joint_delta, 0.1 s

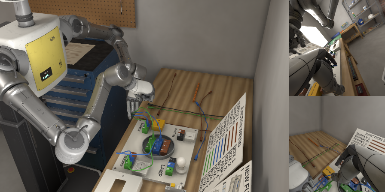R joints 54 23 -65 122 30 -79 82, 509 133 210, -14 33 -93, 92 38 0, 14, tips 15 30 134, 16 72 135, 7 47 80, -11 44 71. L joints 9 66 -42 130 85 -33 -42, 411 187 56, 8 -33 -94, -20 92 -34, 47, tips 12 -8 133, 16 -95 135, 7 -47 80, -11 -43 71. Torso joints 800. Base. Camera 912 -895 966, -30 77 -56, 94 35 -3

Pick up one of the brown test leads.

Rt500500500i500500500m500500500r500500500 L504505504506502497508499t500500500i500500499m499500499r500500500
